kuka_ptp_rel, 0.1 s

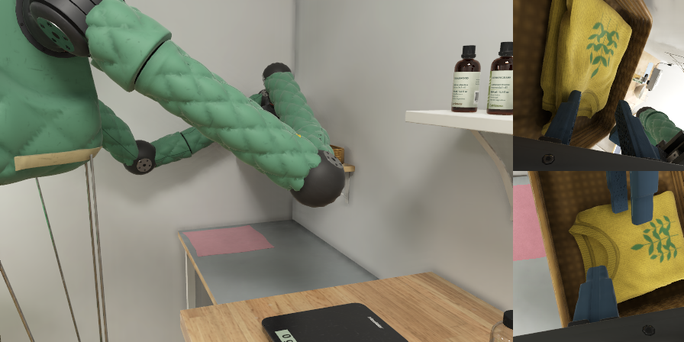R joints 46 31 -46 113 47 -92 -13, 784 -81 1195, 38 24 -89, 88 -40 27, 0. L joints 44 7 -22 78 78 -100 24, 866 -37 1183, -23 -79 -57, -17 -55 82, 40. Torso joints 942. Base. Camera -265 -1088 1360, 67 72 -18, 73 -68 0

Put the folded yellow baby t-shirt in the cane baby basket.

R: GRIP(2.6)
L: PTP_REL {A1 -0.06, A2 -0.09, A3 -0.08, A4 -0.06, A5 -0.10, A6 0.13, A7 -0.05}
